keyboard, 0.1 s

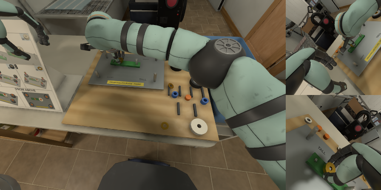R -117 335 397, 0 100 0, 14 0 99, 20, tips 13 22 104, 18 55 105, 4 55 105. L -259 150 227, 0 100 0, -29 0 -96, 42, tips 12 -12 104, 17 -66 105, 3 -67 105. Base. Head 7 42. Camera 393, -3 85 52, 100 3 0

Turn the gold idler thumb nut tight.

R> x15 thumb 0 -8 3 index 0 6 2 middle 0 4 1
